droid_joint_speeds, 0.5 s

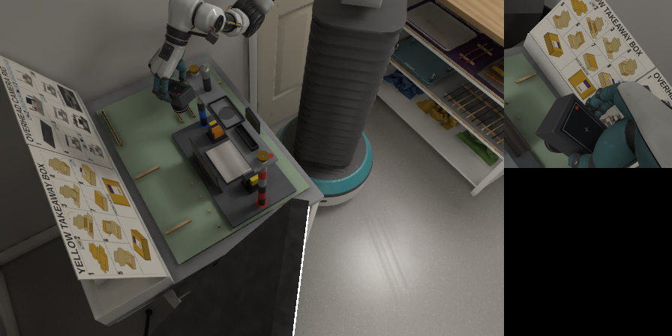R joints 46 32 83 16 -93 13, 573 -490 1152, 0 -2 -100, 92 -39 1, 50, tips 15 14 125, 24 79 125, 6 79 125, -10 43 56, -22 42 51. Torso joints 447. Base. Camera 1255 -101 1948, -51 -12 -85, -22 97 -1

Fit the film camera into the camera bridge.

[0.24, -0.77, -0.12, -1.29, -0.37, 0.20, 0.64, 0.000, 0.000, 0.000, 0.000, 0.000, 0.000, 0.000, 0.000, 0.000, 0.000, 0.000, 0.000, 0.000, 0.000, 0.000, 0.000, 0.000, 0.000, 0.000]
